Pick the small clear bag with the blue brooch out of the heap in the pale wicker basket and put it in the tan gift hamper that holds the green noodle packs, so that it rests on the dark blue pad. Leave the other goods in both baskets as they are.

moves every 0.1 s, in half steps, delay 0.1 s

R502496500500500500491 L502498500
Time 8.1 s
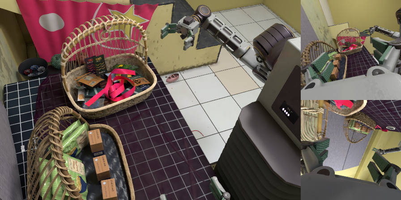C549 R535673492438508422578500438112e646699478 L530649313470508595595489531112e630701269

R499500494502500500500
R493504487506502501500
R481512470514506501500 L504496498
R467522455522508500500
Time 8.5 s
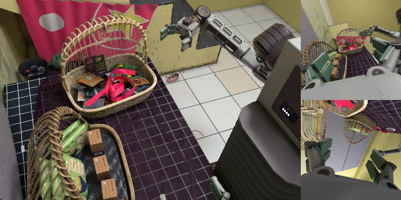C549 R533674491437510423578502437103e646699478 L530649314470508595594489531112e630701269

R449532441528510497500
R436538432534512494500
R426540427537512492500
R420540430537512490500
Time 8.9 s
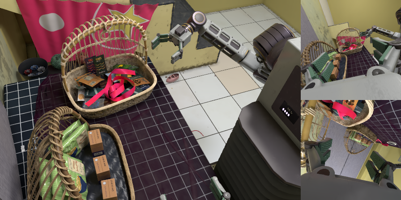C549 R524681480433524430574512434103e646699476 L530649313470508595594489531112e630701269

R417536434537514488500
R411532439537516486500
R409524443535516484500
R410518449533514484500
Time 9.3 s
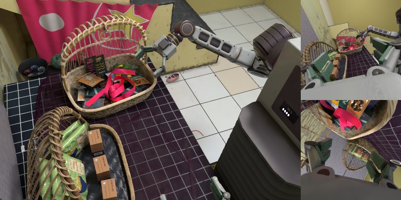C549 R504690465431549447569525432103e640697485 L530649313470508595594489531112e630701269

R413514455531512485500
R415512461531510485500
R418508465531508485500
R422504468531504487500
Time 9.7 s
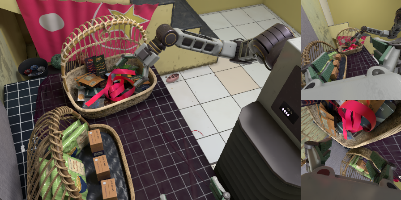C549 R485694456434566465567532433103e619690498 L530649314470508595594489531112e630701269

R427502472529500485500
R437500477527498485500
R448498481523494488500
R458498482521492488500e414422519
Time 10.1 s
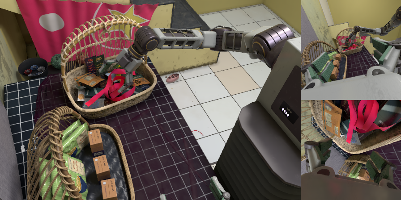C549 R471696450442578479571537441103e593679505 L530649313470508595594489531112e630701269

R462496486519492488500e422414518
R469494493515492488500e434430507
R475496497513490489500e449468491
R479496496511490491500e455500477
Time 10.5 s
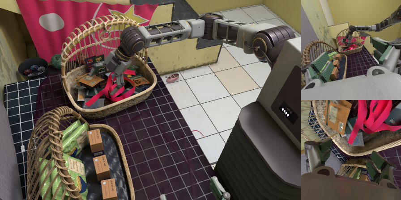C549 R464696447449585485577538449103e578663508 L530649313470508595594489531112e630701269

R479498494511488491500e456522466
R479498492513486489500e451534455
R479500492517482486500e446540443
R477500490516478484500e441532440
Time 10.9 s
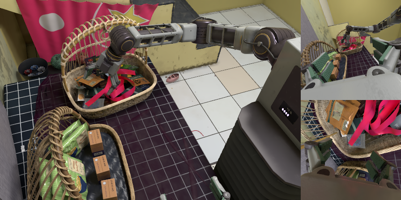C549 R458697446458590489586535462103e569666502 L530649314470508595594489531112e630701269

R479504490518474480500
R481508490518472480500
R485512494518470480500e447484459
R491516495516472480500e456486462
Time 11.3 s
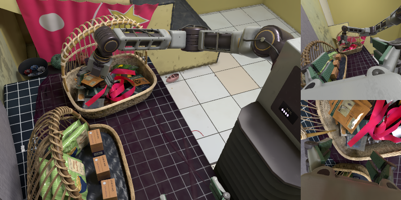C549 R453699444473596494595526483103e557669491 L530649313470508595594489531112e630701269

R494516499514476482500e462488466
R498516496511482487500e473498469
R500512498507488491500
R502506500504492496500
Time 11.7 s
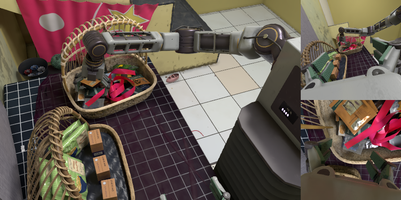C549 R451703443486599500599514501103e550667485 L530649313470508595594489531112e630701269

R502500500
hold
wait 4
R504494500
R504492500
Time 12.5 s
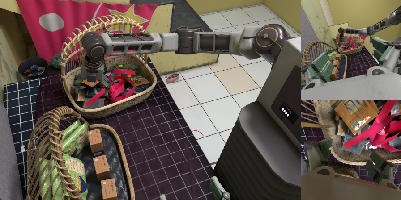C549 R451704443487599500599513504103e549667484 L530649313470508595594489531112e630701269

hold
hold
R504496498
hold
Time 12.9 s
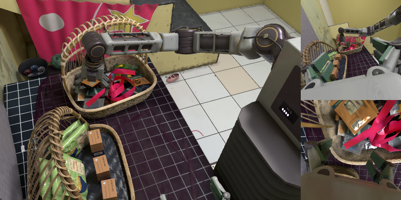C549 R452703443487599500599513504103e549667484 L530649313470508595594489531112e630701269

R504502500502500498500
R502508502
R502522502499500494500
R502538504499500490500
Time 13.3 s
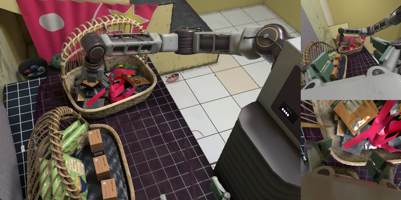C549 R452705443488599501599512504103e549667483 L530649313470508595594489531112e630701269

R502550504501500488500
R500556502501500490500
R502556500499500492500
R504550500499500494500
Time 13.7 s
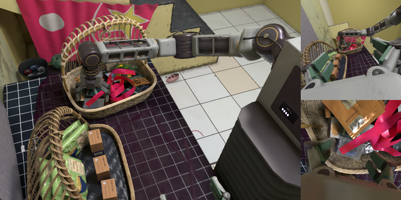C549 R451716444496600501600504504103e548669480 L530649313470508595594489531112e630701269

R504540500500500496500
R502528500
R502518500
R502508498
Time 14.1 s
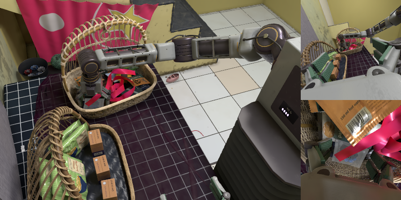C549 R452725444499600500600501504103e548672477 L530649313470508595594489531112e630701269

hold
hold
hold
R502496500500500500473
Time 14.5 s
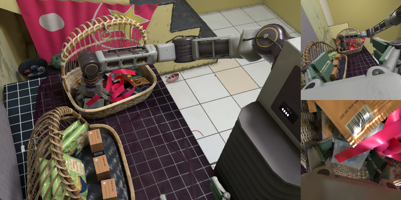C549 R452726444499600500600501504103e548672477 L530649313470508595594489531112e630701269

hold
R504496500
hold
hold
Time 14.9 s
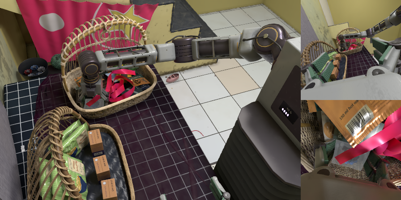C549 R452726444499600500600501504087e548672477 L530649313470508595594489531112e630701269

hold
hold
R502490500
R502480498
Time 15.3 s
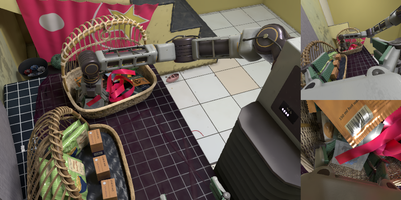C549 R452726444499600500600501504087e548672477 L530649313470508595594489531112e630701269

R504466498
R506454495
R509440493
R513432491
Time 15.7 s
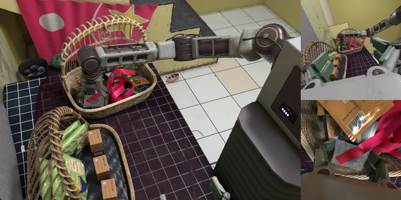C549 R452719444499600500600501504087e547671478 L530649313470508595594489531112e630701269

R525428489502496504500e502482520
R537430486503492508500
R547438485503486512500
R549446487503486514500
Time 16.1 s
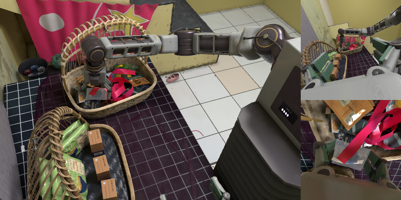C549 R457705441494600501600505508087e549668483 L530649313470508595595489531112e630701269

R541462490503488512500
R529474493501492508500
R516488496500494504500
hold
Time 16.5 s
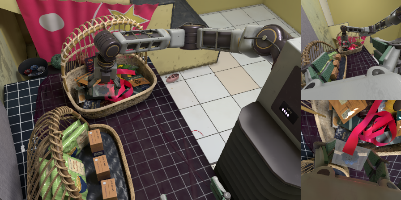C549 R464698440486599502598513515087e555666490 L530649313470508595594489531112e630701269

hold
hold
hold
hold
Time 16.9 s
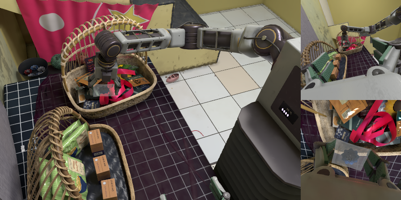C549 R464698440486599502598513516087e555665491 L530649313470508595594489531112e630701269

hold
hold
hold
hold
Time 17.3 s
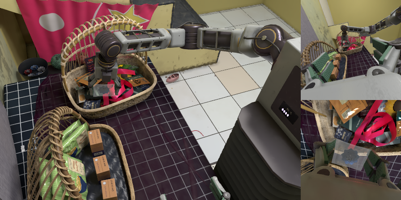C549 R464698440486599502598513516087e555665491 L530649313470508595594489531112e630701269

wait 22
R502496498500498502500
R504496496502492502500
R505496491503486506500
R507494487505478508500
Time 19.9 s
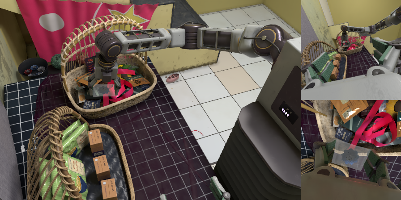C549 R464698439485599503597514519087e555665491 L530649313470508595594489531112e630701269

R506494483505472510500
R506494481505468512500
R508494479507466513500
R510494479507464513500
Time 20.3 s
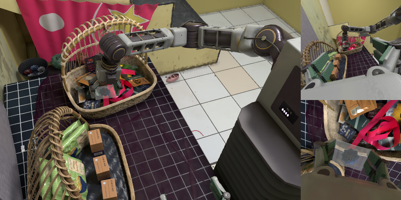C549 R465698436479598502591519537087e557665493 L530649313470508595594489531112e630701269

R509496475507464511500
R509496475507464511500
R509494473509464511500
R511494471509464511500
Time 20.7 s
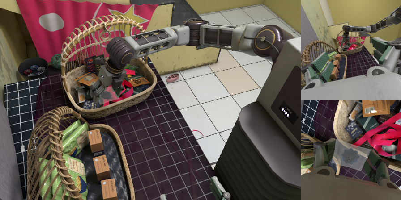C549 R466698432471596501579523557087e559663496 L530649313470508595594489531112e630701269

R513494466509466511500
R514494462509466511500e498496500
R515494454509464511500e496498496
R516494446509464511500
